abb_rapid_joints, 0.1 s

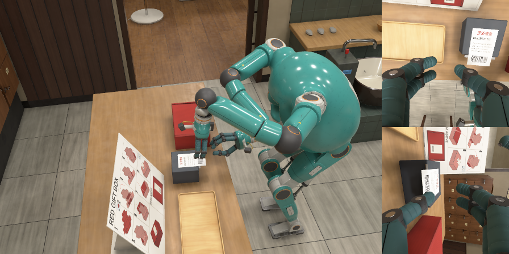R joints 130 -5 -91 87 22 -107 113, 473 251 130, 97 10 -20, 19 3 98, 32, tips 0 -25 145, 12 24 147, -12 24 147. L joints 125 86 -69 88 -80 103 -60, 556 356 232, 14 2 -99, -4 -100 -3, 26, tips 0 22 146, 12 -21 147, -12 -21 147. Torso joints 342. Base. Camera 680 1357 1218, -8 -75 -65, -99 13 -4
T_ROB_R: MoveAbsJ [129.6,-5.1,-91.5,86.8,21.5,-107.0,112.6], vmax, fine, tool0;
T_ROB_R: g_MoveTo 31.6;
T_ROB_R: Set_thumb [0.0,-24.8,145.4];
T_ROB_R: Set_index [11.5,23.9,146.7];
T_ROB_R: Set_middle [-11.5,24.0,146.9];
T_ROB_L: MoveAbsJ [125.4,86.0,-69.0,88.3,-80.1,103.4,-59.5], vmax, fine, tool0;
T_ROB_L: g_MoveTo 26.2;
T_ROB_L: Set_thumb [0.0,22.3,145.5];
T_ROB_L: Set_index [11.5,-20.7,147.0];
T_ROB_L: Set_middle [-11.5,-21.2,146.8];
Set_torso [341.5];
Set_base [0.0,0.0,0.0];

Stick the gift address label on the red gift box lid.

T_ROB_R: MoveAbsJ [127.8,-5.8,-93.1,85.2,20.1,-105.9,113.3], vmax, fine, tool0;
T_ROB_R: g_MoveTo 30.4;
T_ROB_R: Set_thumb [0.0,-23.8,145.4];
T_ROB_R: Set_index [11.5,23.3,146.3];
T_ROB_R: Set_middle [-11.5,23.0,146.9];
T_ROB_L: MoveAbsJ [125.4,85.9,-69.1,88.2,-80.1,103.4,-59.6], vmax, fine, tool0;
T_ROB_L: g_MoveTo 26.4;
T_ROB_L: Set_thumb [0.0,22.1,145.7];
T_ROB_L: Set_index [11.5,-20.8,146.9];
T_ROB_L: Set_middle [-11.5,-20.7,146.7];
